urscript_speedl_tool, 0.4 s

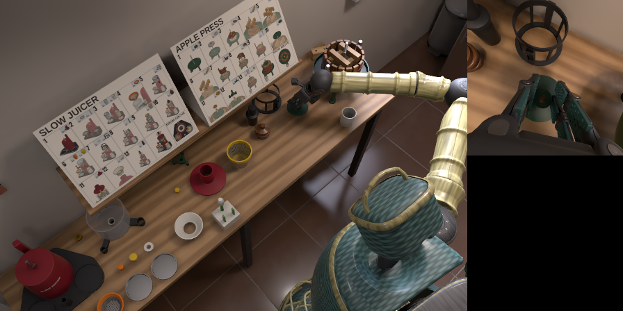R 187 1482 1107, -31 90 30, 69 0 72, 31. Base. Camera 2323, -5 87 50, 100 5 0

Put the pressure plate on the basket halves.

speedl(in_tool([0.063, 0.083, -0.203, 0.00, 0.00, 0.00]), a=5)
rq_move(219)
set_base([0.000, 0.000, 0.000])
